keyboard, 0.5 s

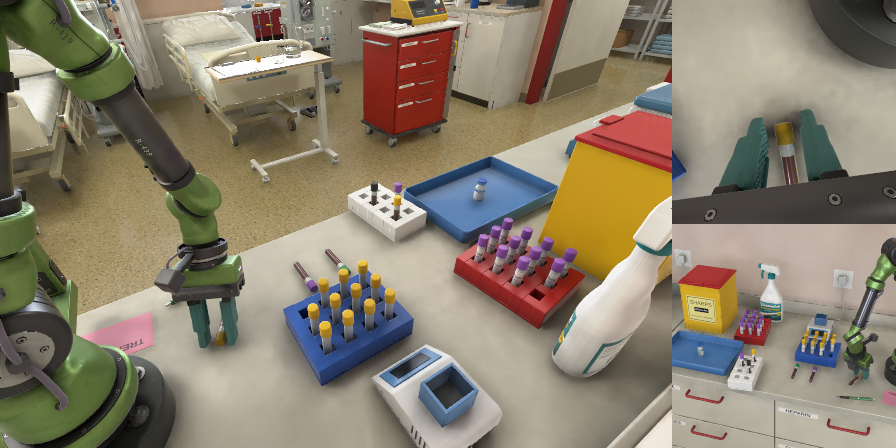R -210 459 326, 2 92 -39, -100 -1 -8, 32. Camera 477, -3 61 79, 100 5 0

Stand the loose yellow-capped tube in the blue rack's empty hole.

> x21
